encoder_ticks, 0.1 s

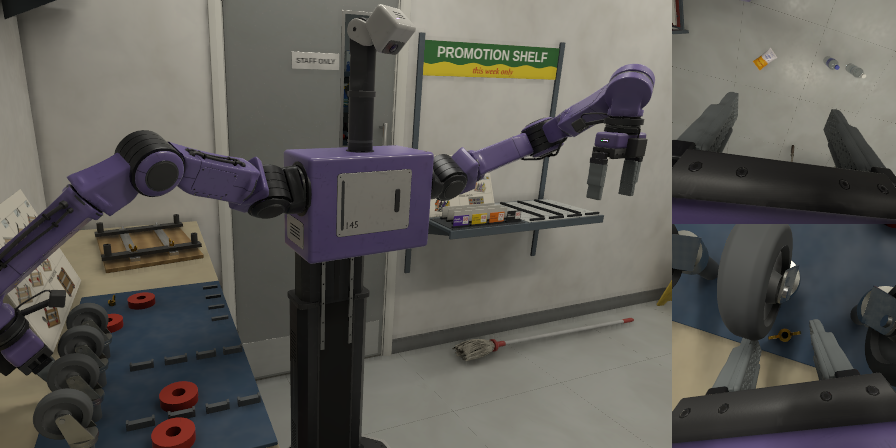R joints 131 52 -58 69 46 -93 12, 184 -672 50, -18 44 -88, 93 37 0, 54. L joints 152 68 55 97 58 142 151, 437 392 357, 0 0 -100, 0 100 0, 94. Torso joints 778. Base. Camera 1048 -556 550, -86 43 -27, 44 90 2
3543,2641,1386,2833,2572,994,2182,54,3772,2825,2669,3157,2705,3667,3764,94,778,0,0,2048

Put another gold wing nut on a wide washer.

3532,2643,1398,2856,2562,1030,2164,54,3772,2825,2669,3157,2705,3667,3764,94,778,0,0,2048
